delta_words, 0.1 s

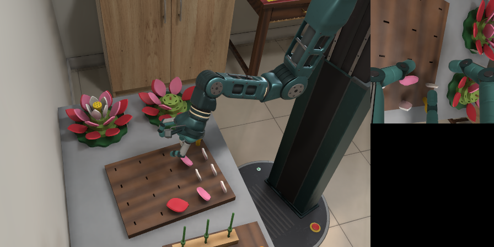R -7 901 753, -45 87 20, -7 -26 96, 61, tips 0 -39 153, 33 19 152, -34 20 152. Base. Camera 1057, 2 74 68, 100 -3 0

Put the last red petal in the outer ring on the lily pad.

R left 2 down 5 near 57 tipnear 1 ccw 16 tipright 2 close 1t500500500i499500500m500500500 B500500500
